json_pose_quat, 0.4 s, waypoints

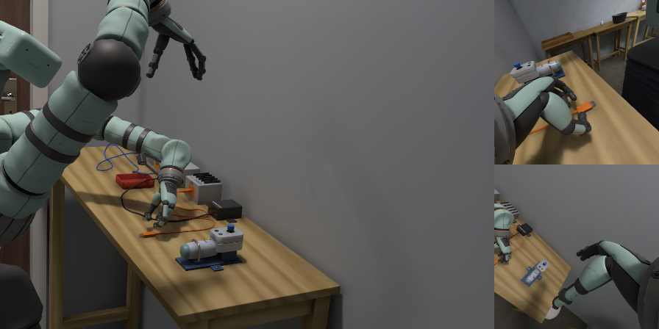R 457 -101 428, 0 0 -100, 100 0 0, 81, tips 13 -10 103, 18 89 104, 3 90 105. L 503 95 26, -50 -2 -87, -4 100 0, 17, tips 14 -19 91, 14 -60 92, 5 -37 62. Base. Camera -43 -1273 614, 49 83 -27, 87 -48 9
{"right": {"position": [0.457, -0.101, 0.428], "rotation": [0.000, 0.708, 0.707, -0.001], "gripper": 0.081, "thumb": [0.013, -0.010, 0.103], "index": [0.018, 0.089, 0.104], "middle": [0.003, 0.090, 0.105]}, "left": {"position": [0.503, 0.095, 0.026], "rotation": [0.259, 0.017, -0.966, 0.006], "gripper": 0.017, "thumb": [0.014, -0.019, 0.091], "index": [0.014, -0.060, 0.092], "middle": [0.005, -0.037, 0.062]}, "base": [0.000, 0.000, 0.000]}

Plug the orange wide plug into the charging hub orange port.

{"right": {"position": [0.456, -0.100, 0.428]}, "left": {"position": [0.494, 0.086, -0.004], "rotation": [0.262, 0.026, -0.965, 0.005], "middle": [0.005, -0.036, 0.061]}}
